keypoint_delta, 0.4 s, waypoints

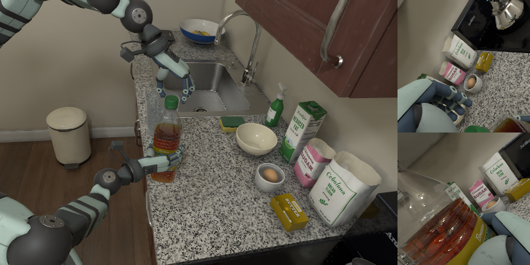R -22 562 626, 23 0 97, 97 -1 -23, 74, tips 12 -1 105, 17 88 103, 3 83 107, -11 84 103. L -15 380 608, -1 100 0, -100 -1 8, 39, tips 12 -15 103, 20 -67 108, 3 -66 105, -11 -66 103. Camera 680, 8 62 78, 99 -13 0

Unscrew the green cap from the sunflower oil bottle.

R521502499473495489447496522t502523501i499496501m501487499r499494501 L498494506493499530507499472t500509500i499494499m500495500r500495499
